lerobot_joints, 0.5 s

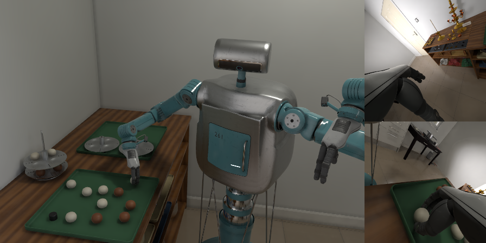R joints -16 53 14 118 79 -65 -45, 348 -343 27, 0 0 -100, 58 82 0, 36, tips 15 20 124, 21 72 126, 4 70 126. L joints 23 82 38 119 91 -107 25, 358 440 401, 0 0 -100, -100 0 0, 96, tips 15 12 123, 21 -106 124, 4 -106 125. Torso joints 279. Base. Camera 1196 633 841, -71 -59 -38, -65 76 2
{"right_j1.pos": -16.4, "right_j2.pos": 53.2, "right_j3.pos": 13.6, "right_j4.pos": 118.2, "right_j5.pos": 78.8, "right_j6.pos": -65.0, "right_j7.pos": -45.3, "right_grip.pos": 38, "right_thumb_x.pos": 15.2, "right_thumb_y.pos": 19.8, "right_thumb_z.pos": 124.5, "right_index_x.pos": 20.9, "right_index_y.pos": 72.2, "right_index_z.pos": 125.5, "right_middle_x.pos": 4.5, "right_middle_y.pos": 70.4, "right_middle_z.pos": 126.1, "left_j1.pos": 23.4, "left_j2.pos": 81.6, "left_j3.pos": 38.0, "left_j4.pos": 119.1, "left_j5.pos": 90.7, "left_j6.pos": -107.4, "left_j7.pos": 25.0, "left_grip.pos": 100, "left_thumb_x.pos": 15.1, "left_thumb_y.pos": 12.0, "left_thumb_z.pos": 123.1, "left_index_x.pos": 21.2, "left_index_y.pos": -105.6, "left_index_z.pos": 124.2, "left_middle_x.pos": 4.1, "left_middle_y.pos": -106.2, "left_middle_z.pos": 125.3, "t1.pos": 279.3, "forward.pos": 0.0, "left.pos": 0.0, "turn_left.pos": 0.0}

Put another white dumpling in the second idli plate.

{"right_j1.pos": -16.8, "right_j2.pos": 54.5, "right_j3.pos": 15.9, "right_j4.pos": 119.9, "right_j5.pos": 80.3, "right_j6.pos": -66.5, "right_j7.pos": -43.5, "right_grip.pos": 20, "right_thumb_x.pos": 15.2, "right_thumb_y.pos": 25.5, "right_thumb_z.pos": 123.4, "right_index_x.pos": 21.2, "right_index_y.pos": 68.9, "right_index_z.pos": 124.5, "right_middle_x.pos": 4.5, "right_middle_y.pos": 69.1, "right_middle_z.pos": 125.4, "left_j1.pos": 23.4, "left_j2.pos": 81.5, "left_j3.pos": 38.1, "left_j4.pos": 119.1, "left_j5.pos": 90.7, "left_j6.pos": -107.4, "left_j7.pos": 25.0, "left_grip.pos": 100, "left_thumb_x.pos": 15.1, "left_thumb_y.pos": 12.0, "left_thumb_z.pos": 123.1, "left_index_x.pos": 21.2, "left_index_y.pos": -105.6, "left_index_z.pos": 124.2, "left_middle_x.pos": 4.1, "left_middle_y.pos": -106.2, "left_middle_z.pos": 125.3, "t1.pos": 279.2, "forward.pos": 0.1, "left.pos": -0.2, "turn_left.pos": 0.0}
